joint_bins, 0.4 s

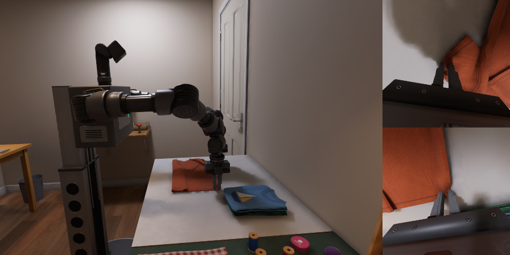R joints 96 13 -128 79 -55 12 -114, 583 -171 14, 0 0 -100, 100 4 0, 12. L joints 91 3 -127 56 -59 21 -119, 637 138 14, 0 0 -100, -100 -4 0, 11. Torso joints 718. Base. Camera 435 -1090 468, 3 98 -18, 100 -4 -2

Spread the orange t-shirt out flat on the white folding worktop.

128 128 128 127 128 128 127 14 128 127 127 126 128 130 127 12 128 128 128 128
